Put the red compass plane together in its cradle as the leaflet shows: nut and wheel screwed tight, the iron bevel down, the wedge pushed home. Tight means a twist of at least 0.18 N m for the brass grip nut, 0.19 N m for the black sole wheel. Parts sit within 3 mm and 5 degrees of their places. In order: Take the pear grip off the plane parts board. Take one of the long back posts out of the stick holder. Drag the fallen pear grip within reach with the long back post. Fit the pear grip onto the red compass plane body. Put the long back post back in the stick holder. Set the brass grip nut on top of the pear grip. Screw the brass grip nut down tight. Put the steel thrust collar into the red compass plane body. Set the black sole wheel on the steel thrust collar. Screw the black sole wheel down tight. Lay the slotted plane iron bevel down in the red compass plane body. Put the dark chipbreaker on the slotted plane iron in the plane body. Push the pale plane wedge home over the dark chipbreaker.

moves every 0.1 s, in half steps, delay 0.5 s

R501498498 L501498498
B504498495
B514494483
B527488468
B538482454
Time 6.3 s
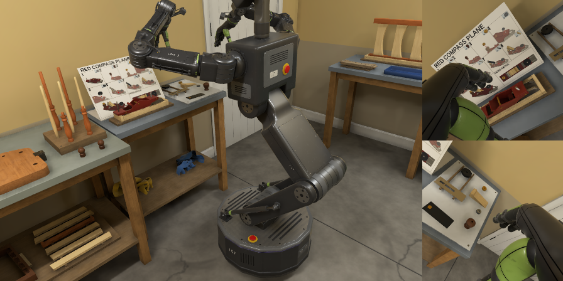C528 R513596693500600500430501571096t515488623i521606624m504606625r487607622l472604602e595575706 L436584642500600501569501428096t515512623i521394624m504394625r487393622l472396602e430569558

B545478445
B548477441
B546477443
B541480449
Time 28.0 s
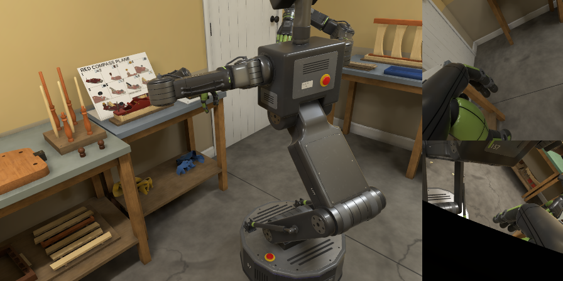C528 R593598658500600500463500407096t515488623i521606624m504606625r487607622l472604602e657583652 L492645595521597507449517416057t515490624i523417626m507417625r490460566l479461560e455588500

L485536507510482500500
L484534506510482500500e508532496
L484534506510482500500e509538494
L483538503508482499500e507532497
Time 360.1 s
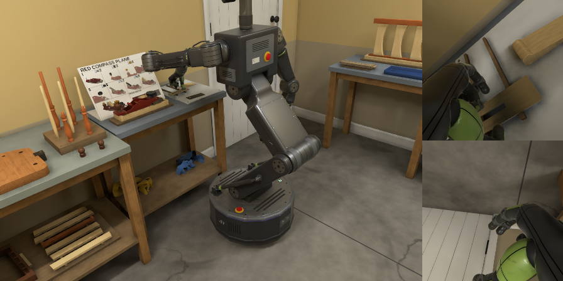C528 R577753732489496599479598501070t515505624i524589625m506590626r490540566l478539560e605659693 L441664722500600499567500425032t516486609i516421609m506456574r490460566l478461559e422598637

L498508499
L500508500
L500510500
L500510500
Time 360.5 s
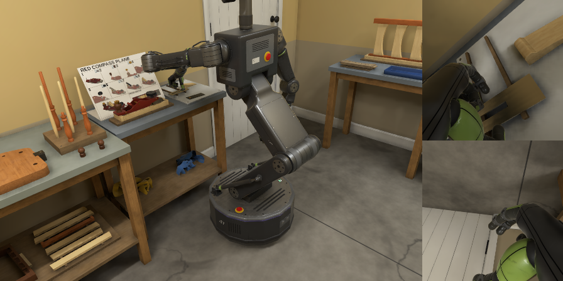C528 R577753732489496599479598501070t515505624i524589625m506590626r490540566l478539560e605659693 L439664721500600500567500426032t516486609i516421609m506456574r490460566l478461559e422598637

L500510500
L500510500
L500510500
L500508500
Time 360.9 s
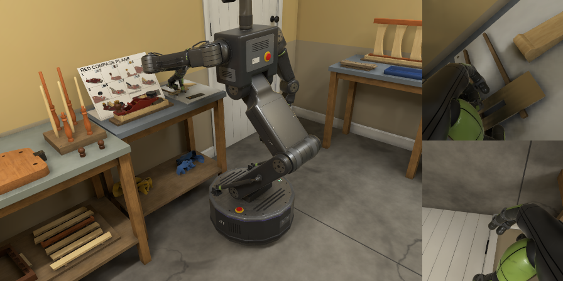C528 R577753732489496599479598501070t515505624i524589625m506590626r490540566l478539560e605659693 L439667721500600500568500426032t516486609i516421609m506456574r490460566l478461559e422600636

L500498500
hold
hold
hold
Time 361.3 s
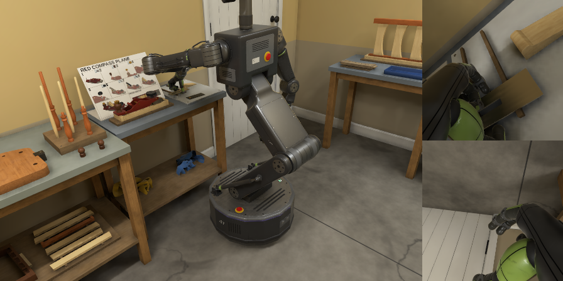C528 R577753732489496599479598501070t515505624i524589625m506590626r490540566l478539560e605659693 L439669721500600500568500426032t516486609i516421609m506456574r490460566l478461559e422601636

L500498497
hold
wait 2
L500496500
hold
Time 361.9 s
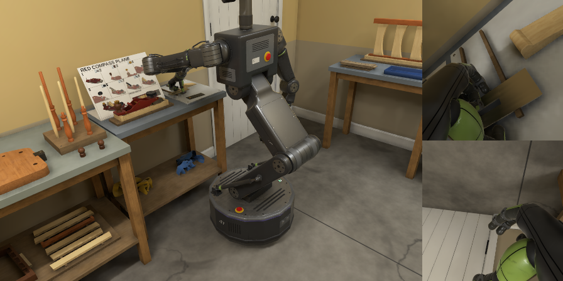C528 R577753732489496599479598501070t515505624i524589625m506590626r490540566l478539560e605659693 L439670722500600500568500426032t515486609i516421609m506456574r490460566l478461559e422602637

hold
Li500501499
Lt501495498i501505498
hold
hold
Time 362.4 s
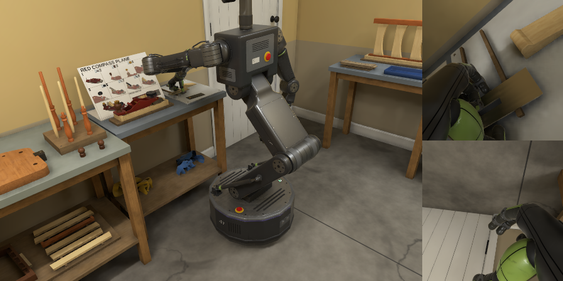C528 R577753732489496599479598501070t515505624i524589625m506590626r490540566l478539560e605659693 L439669721500600500568500427032t515486609i516421609m506456574r490460566l478461559e422602636

Lt501495499i499500500
Lt500497499i500503499
Lt500492498i501509497m500500497r500499498l501500498
Lt500488497i502515495r500500497
Lt501486497i503515495m500500497l501499497
Lt501486496i502515495m500500497r500500497
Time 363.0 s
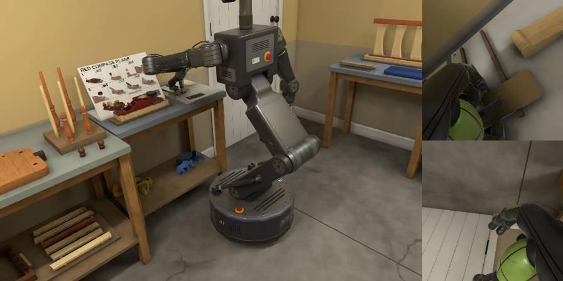C528 R577753732489496599479598501070t515505624i524589625m506590626r490540566l478539560e605659693 L439669721500600500568500426026t516482607i517425608m506456574r490460566l478461559e422601636

Lt501485496m500500497r500500497l501500498
Li502514495m500500497l500500498
Lm500500497r500500497l500500498
Lt501486496m500500497
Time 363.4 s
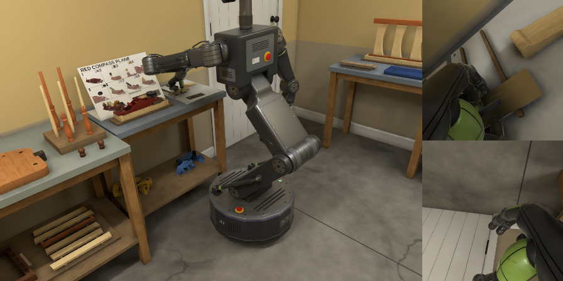C528 R577753732489496599479598501070t515505624i524589625m506590626r490540566l478539560e605659693 L439669721500600500568500426023t516480606i516426607m506456572r490460564l479461558e422602636

Lt501493498i501507498m500500499r500500499
Lt500501500i500500501m500500502r500500502l500500501
Lt499502500i500498500r500500502
Lt499504503i500496500
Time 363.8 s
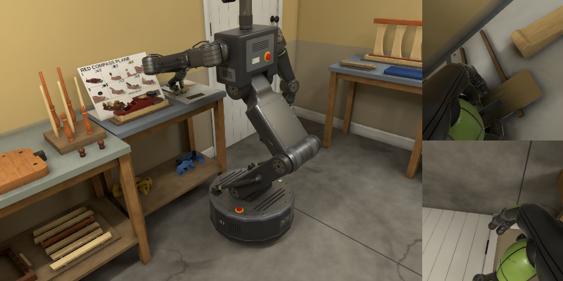C528 R577753732489496599479598501070t515505624i524589625m506590626r490540566l478539560e605659693 L439669721500600500568500426023t516479606i517427607m506456569r490460561l479460555e422601636

Lt499504503i499496500
Ll501500500
Lt500502500i499498502m500500502r500500502l500500501
Lm500500504l500500502
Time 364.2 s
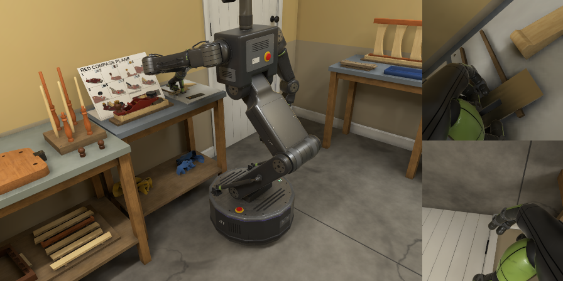C528 R577753732489496599479598501070t515505624i524589625m506590626r490540566l478539560e605659693 L439669721500600500568500426024t516480606i516426607m506456567r491460560l479460554e422601636

Lm500500504r499499503
Lt500501500m500500503r500500502l500500502
Lm500500502r500500502l500500502
Lr500500502
